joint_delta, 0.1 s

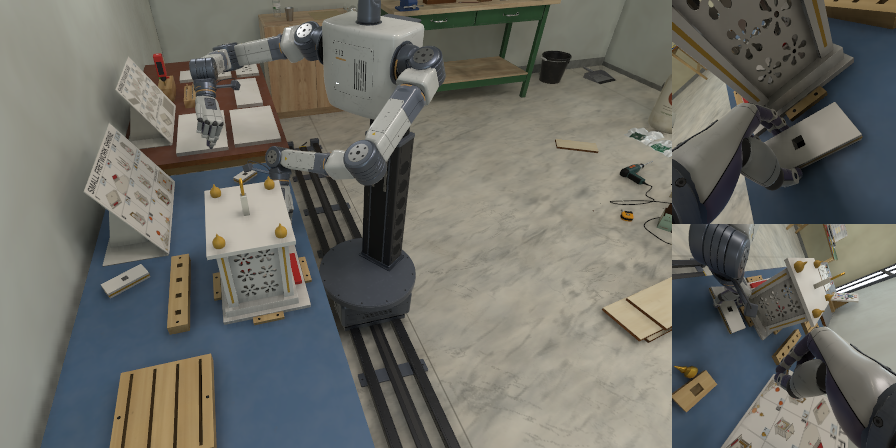R joints 53 66 -49 115 83 -60 -36, 526 -249 258, 33 -11 -94, 32 95 0, 0, tips 14 41 124, 17 53 126, 7 44 68, -10 41 60, -21 41 55. L joints 60 4 -100 85 30 -99 136, 495 -27 18, 8 -7 -99, -69 -72 0, 53, tips 15 -12 125, 24 -80 126, 6 -80 125, -10 -40 59, -21 -40 53. Torso joints 764. Base. Camera 1188 827 895, -59 -51 -63, -64 77 -1

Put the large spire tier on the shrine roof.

Rt501504499i501497499m500500500r500500499l500500500 L502499502502501496499485t501477497i499511499m500510498r500499499l500499499 B500500500
